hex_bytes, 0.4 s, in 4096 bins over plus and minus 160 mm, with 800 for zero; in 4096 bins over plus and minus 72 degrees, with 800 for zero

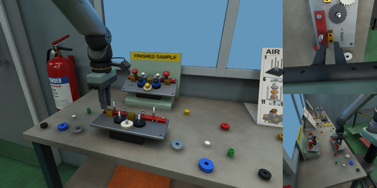R -129 249 498, 0 100 0, -30 0 -95, 18. Base. Camera 345, 0 39 92, 100 1 0

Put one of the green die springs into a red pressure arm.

4B964F8B68037FF727BB1800800800
